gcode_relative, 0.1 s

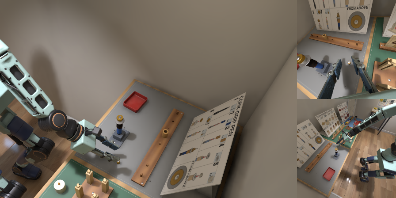R 639 -4 80, 62 27 -74, 39 -92 -2, 39. Base. Camera 828 -483 963, -12 66 -74, 95 29 11

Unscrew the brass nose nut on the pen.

G91 G1 X-0.7 Y2.5 Z13.7 A-0.5 B2.8 C-1.3 S39.1
